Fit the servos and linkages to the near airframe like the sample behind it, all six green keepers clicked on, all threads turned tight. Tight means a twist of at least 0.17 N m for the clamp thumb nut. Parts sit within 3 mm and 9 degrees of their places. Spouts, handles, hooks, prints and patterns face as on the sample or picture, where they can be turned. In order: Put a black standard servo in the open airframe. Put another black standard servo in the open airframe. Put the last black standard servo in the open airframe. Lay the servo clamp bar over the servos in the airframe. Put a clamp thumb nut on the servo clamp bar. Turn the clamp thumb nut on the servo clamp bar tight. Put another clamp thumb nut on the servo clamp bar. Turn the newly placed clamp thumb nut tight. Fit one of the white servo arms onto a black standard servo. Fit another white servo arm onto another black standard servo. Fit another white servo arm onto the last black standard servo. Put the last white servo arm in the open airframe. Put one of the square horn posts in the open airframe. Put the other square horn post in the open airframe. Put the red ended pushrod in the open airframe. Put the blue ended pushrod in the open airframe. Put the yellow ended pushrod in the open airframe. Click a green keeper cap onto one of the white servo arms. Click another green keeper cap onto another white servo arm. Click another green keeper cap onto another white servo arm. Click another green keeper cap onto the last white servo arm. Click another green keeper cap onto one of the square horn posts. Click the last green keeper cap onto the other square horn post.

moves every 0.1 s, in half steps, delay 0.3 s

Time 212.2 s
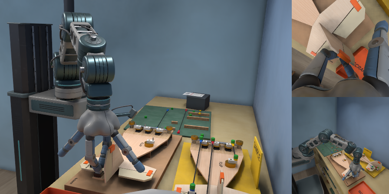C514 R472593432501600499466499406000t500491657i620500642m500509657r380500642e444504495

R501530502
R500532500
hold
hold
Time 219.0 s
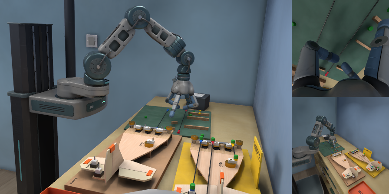C514 R547600589500600500590500457013t500484628i624500638m500516627r376500638e490492572

R504522505500498497500
hold
hold
hold
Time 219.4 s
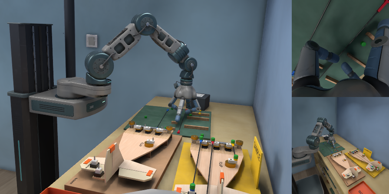C514 R551608597499600500593500464013t500484628i624500638m500516627r376500638e497498579

hold
hold
R499514498
R499528498
R500534500
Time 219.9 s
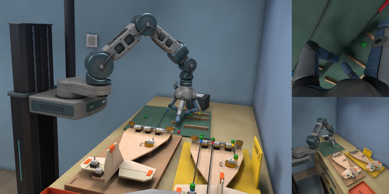C514 R551608597500600500593500465013t500484628i624500638m500516627r376500638e497498579

R498530501
R500526500
R499530498t500505500m500495500
R499528498
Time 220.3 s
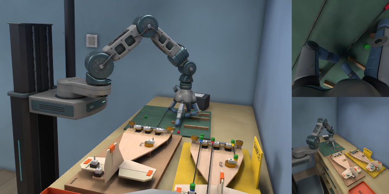C514 R551613597500600500593500464013t500484628i624500638m500516627r376500638e499501580

Rt500505500m500495500
Rt500505500m500495500
Rt500505500m500495500
Rt500505500m500495500
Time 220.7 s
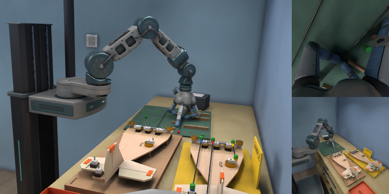C514 R551615598501600499593499464007t500487628i629500633m500513627r372500634e500502581

Rt500501499i494500506m500498499r505500505
Rt500502498m500497497r507500507
hold
Rt500503498m500497497r507500507
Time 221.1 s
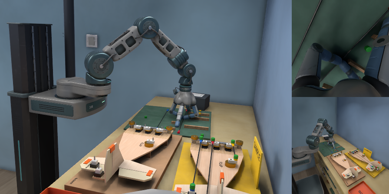C514 R551615598501600499593499464000t500492628i630500632m500509628r371500633e500502581

R498518497i493500507
R498508497r507500507
R498496497t500502498
R498488497
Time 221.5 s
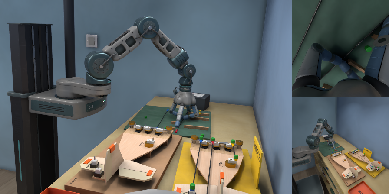C514 R551615598501600499593499464000t500493628i630500631m500508628r371500633e500502581

R499482498i493500507r507500507
R498476501i494500506r507500507
R500468500i493500506r508500506
R500462500i493500506r508500506
